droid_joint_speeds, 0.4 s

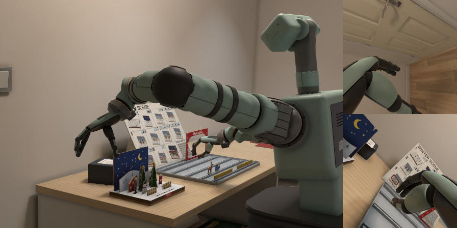R joints 33 61 -33 126 34 -80 87, 531 -246 102, 41 -2 -91, 91 -1 41, 14, tips 14 39 102, 17 66 105, 3 66 105. L joints 101 90 -88 113 106 -122 120, 478 431 232, -23 29 -93, -73 -68 -3, 81, tips 13 10 103, 18 -89 104, 3 -90 105. Torso joints 215. Base. Camera -348 1404 508, 52 -84 -13, -85 -53 4

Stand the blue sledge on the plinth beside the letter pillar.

[-0.57, 0.65, 0.31, -0.21, -0.23, 1.11, -0.14, 0.82, 0.000, 0.000, 0.000, 0.000, 0.000, 0.000, 0.000, 0.000, 0.000, 0.00, 0.00, 0.00, 0.00, 0.00, 0.00, 0.00, 0.00, 0.000, 0.000, 0.000, 0.000, 0.000, 0.000, 0.000, 0.000, 0.000, -0.001, 0.000, 0.000, 0.000]
